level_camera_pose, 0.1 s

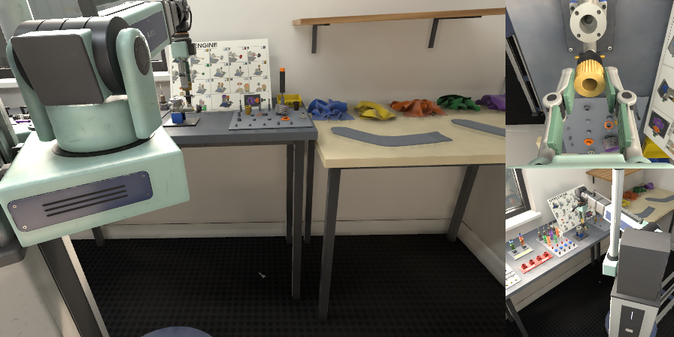R -242 164 1052, 0 100 0, 3 0 100, 31. Base. Camera 1161, -2 44 90, 100 5 0
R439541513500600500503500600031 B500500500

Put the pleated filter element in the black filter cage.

R439543513500600500503500600030
